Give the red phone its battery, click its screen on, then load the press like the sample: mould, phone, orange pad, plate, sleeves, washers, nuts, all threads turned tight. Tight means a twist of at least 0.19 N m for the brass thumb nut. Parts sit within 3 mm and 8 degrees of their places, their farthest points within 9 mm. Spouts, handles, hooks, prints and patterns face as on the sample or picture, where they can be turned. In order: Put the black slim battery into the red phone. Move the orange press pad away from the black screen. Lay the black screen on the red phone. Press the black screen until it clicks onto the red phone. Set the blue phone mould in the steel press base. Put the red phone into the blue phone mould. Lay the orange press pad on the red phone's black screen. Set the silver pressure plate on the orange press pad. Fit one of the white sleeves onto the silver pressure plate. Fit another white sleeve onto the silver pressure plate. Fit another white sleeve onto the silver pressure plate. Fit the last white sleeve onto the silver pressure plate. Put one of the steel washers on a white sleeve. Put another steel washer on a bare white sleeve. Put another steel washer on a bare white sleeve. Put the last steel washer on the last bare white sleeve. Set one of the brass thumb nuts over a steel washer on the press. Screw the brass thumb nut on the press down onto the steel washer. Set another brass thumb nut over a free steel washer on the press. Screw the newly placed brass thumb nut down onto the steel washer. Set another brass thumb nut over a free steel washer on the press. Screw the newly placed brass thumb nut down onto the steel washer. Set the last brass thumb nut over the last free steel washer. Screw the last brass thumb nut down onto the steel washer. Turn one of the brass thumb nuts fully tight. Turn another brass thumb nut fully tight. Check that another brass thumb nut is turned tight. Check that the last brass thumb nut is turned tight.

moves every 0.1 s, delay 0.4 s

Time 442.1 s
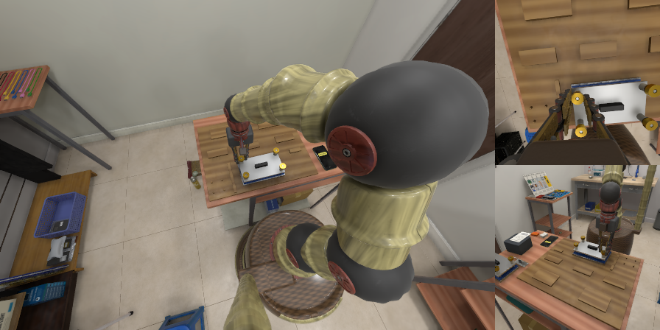C562 R492666347500600499598500521025e533533276

hold
hold
hold
hold
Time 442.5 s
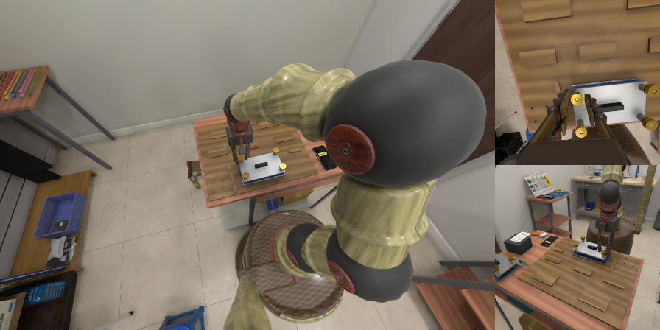C562 R492666348500600499598500519034e533533276

R501492499
R501485499501498501500
R502482497501492501500
R503486494500483500500
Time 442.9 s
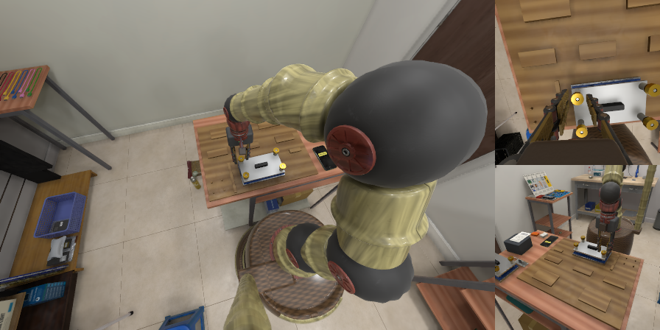C562 R492666348500600499598500519038e533533275

R503492491499470500500
R504496489500459500500
R505498486500452500500
R505498485500449500500
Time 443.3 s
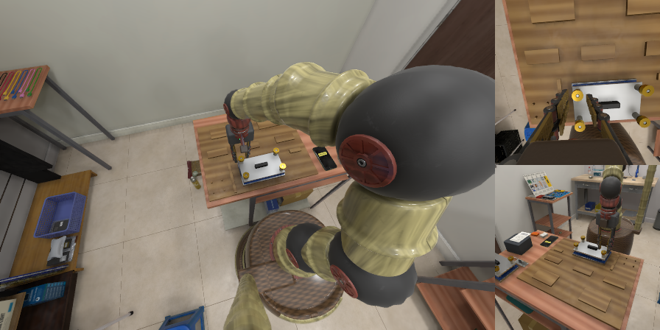C562 R493661347500600500596500526038e535532272

R505499485500449500500
R505499485500449500500
R505499485500448500500
R504498485500448500500
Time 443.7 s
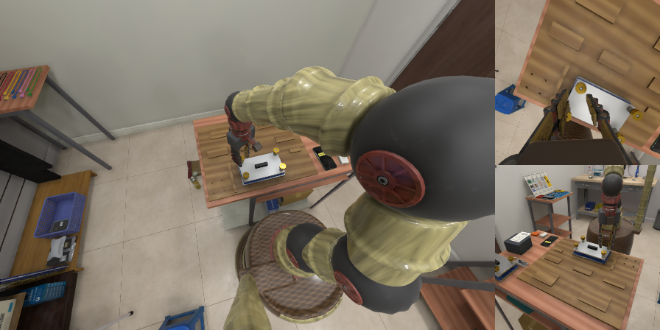C562 R494660342500600500565500576038e537531268

R505499485500449500500
R505499486500449500500
R505499486500449500500
R504499486500451500500
